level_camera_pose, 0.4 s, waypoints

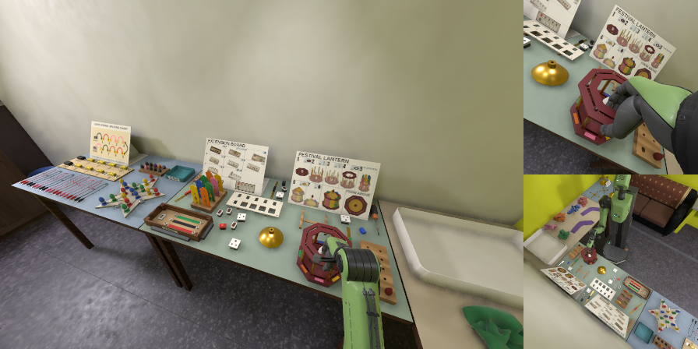R 219 581 318, -8 100 5, 32 -2 95, 35, tips 15 21 124, 24 71 125, 6 71 125, -10 43 56. Base. Camera 1502, 0 58 82, 100 0 0
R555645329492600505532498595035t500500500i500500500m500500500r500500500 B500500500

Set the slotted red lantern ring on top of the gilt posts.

R555645329493600505531497595043t500495500i500505500m500505500
